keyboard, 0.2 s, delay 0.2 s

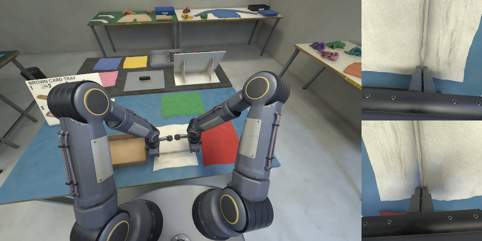R 68 714 345, 0 100 0, -13 0 99, 2. L -139 714 318, 0 100 0, 12 0 -99, 2. Base. Camera 735, 0 78 62, 100 0 0

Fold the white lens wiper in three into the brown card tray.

R> r23 w4 i1 x2 L> a1 r23 w4 x2
